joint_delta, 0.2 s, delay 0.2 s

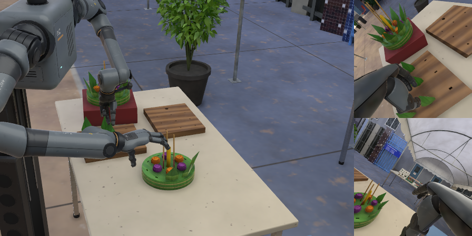R joints -15 72 -23 122 -136 3 -164, 417 -159 272, 37 35 -86, 76 42 50, 96, tips 17 -13 122, 29 106 123, 6 107 125, -18 107 121. L joints 9 82 -63 127 -138 73 -7, 213 285 138, 13 -33 -94, 36 -86 35, 26, tips 17 -25 124, 25 -68 125, 6 -68 125, -13 -41 66. Torso joints 867. Base. Camera 547 -1357 1038, -3 88 -47, 100 5 3

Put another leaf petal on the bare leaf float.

R501500500500500500500500t500500500i500500500m500500500r500500500 L500483496486493504501499t500500500i500500500m500500500r500500499 B500500500
